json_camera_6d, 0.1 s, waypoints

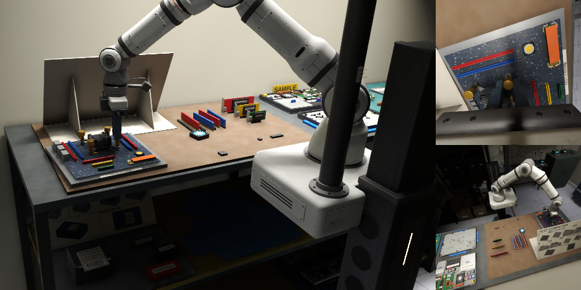R -299 -34 1297, -7 92 39, 37 39 -84, 18. Base. Camera 1430, 6 -92 -39
{"arm": {"position": [-0.299, -0.034, 1.297], "rotation": [0.926, -0.086, 0.367, 0.370, 0.388, -0.844], "gripper": 0.018}, "base": [0.000, 0.000, 0.000]}

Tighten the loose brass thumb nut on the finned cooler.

{"arm": {"position": [-0.298, -0.034, 1.296], "rotation": [0.995, 0.044, 0.090, 0.066, 0.395, -0.916], "gripper": 0.013}, "base": [0.000, 0.000, -0.001]}
